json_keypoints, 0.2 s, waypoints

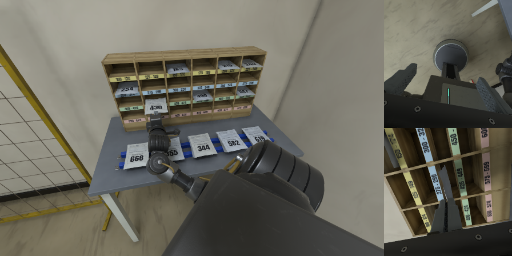R 597 -510 969, 71 -70 1, 0 0 -100, 3. L 300 119 1289, 0 0 -100, 0 -100 0, 110. Base. Head -57 39. Camera 97 -71 1401, 43 -65 -63, -83 -55 0
{"right": {"points": [510.9, -426.5, 967.9, 596.7, -510.4, 980.0, 596.8, -510.5, 957.2]}, "left": {"points": [299.8, 119.7, 1409.0, 299.9, 54.5, 1289.1, 299.7, 184.5, 1288.9]}, "base": [0.0, 0.0, 0.000], "head": [-0.986, 0.680]}

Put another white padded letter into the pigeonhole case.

{"right": {"points": [546.3, -461.0, 962.2, 632.4, -544.5, 972.4, 632.5, -544.5, 952.4]}, "left": {"points": [299.9, 119.5, 1409.0, 300.0, 54.3, 1289.1, 299.8, 184.3, 1288.9]}, "base": [0.0, -0.1, 0.000]}
